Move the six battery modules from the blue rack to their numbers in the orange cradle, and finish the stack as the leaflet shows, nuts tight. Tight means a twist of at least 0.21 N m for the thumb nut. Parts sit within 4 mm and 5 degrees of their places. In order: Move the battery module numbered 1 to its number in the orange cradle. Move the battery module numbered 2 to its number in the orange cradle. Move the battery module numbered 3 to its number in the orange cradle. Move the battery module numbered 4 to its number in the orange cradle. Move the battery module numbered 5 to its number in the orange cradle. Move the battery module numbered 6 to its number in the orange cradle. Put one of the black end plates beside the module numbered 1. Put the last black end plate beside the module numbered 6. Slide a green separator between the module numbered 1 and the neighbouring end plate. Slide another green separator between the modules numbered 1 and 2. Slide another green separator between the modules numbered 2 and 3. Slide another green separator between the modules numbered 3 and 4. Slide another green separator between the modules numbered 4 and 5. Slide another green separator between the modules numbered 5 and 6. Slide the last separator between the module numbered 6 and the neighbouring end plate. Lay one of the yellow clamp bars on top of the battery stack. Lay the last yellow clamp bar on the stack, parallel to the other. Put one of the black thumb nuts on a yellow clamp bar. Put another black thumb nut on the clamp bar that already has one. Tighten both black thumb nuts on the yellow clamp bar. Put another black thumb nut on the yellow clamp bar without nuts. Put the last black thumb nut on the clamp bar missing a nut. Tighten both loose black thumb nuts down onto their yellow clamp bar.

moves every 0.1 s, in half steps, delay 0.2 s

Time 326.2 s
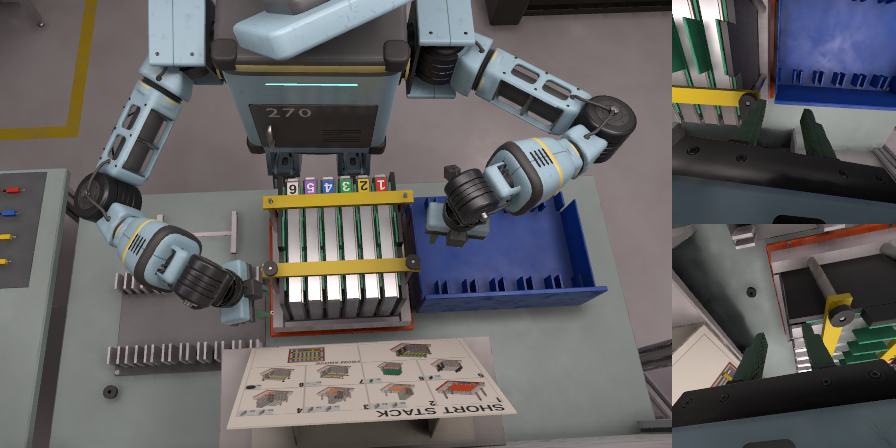C569 R469773312539592503489502599044e393748358 L562763343501600500599499489044e627720383

R460478508502510488500
R444472511501514480500
R439470513500516478500
R435470511501518476500
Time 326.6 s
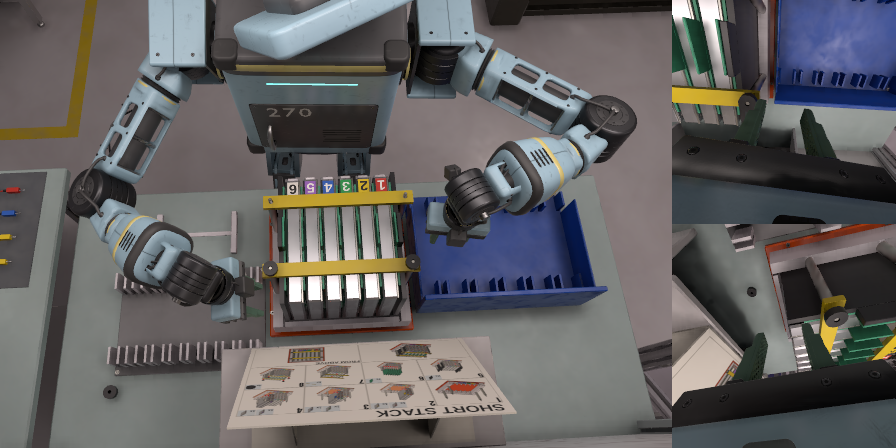C569 R463770314545589501494502600044e385749363 L562763343501600500599499489044e627720383

R434476510500518475500
R432486509500518475500
R434500506499518477500
R443520501498518478500
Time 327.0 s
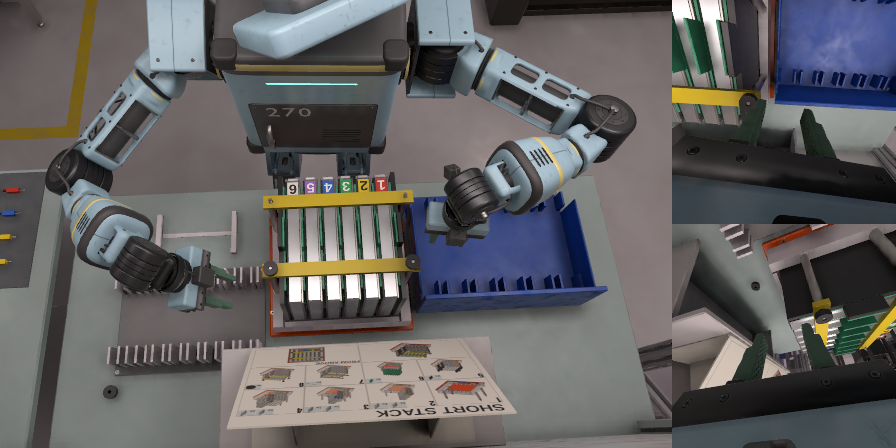C569 R449764316560580494508502600044e371750377 L562763343501600500599499489044e627720383

R456540497498514483500
R472558492498510490500
R488570489500506496500
R502576488500504500500
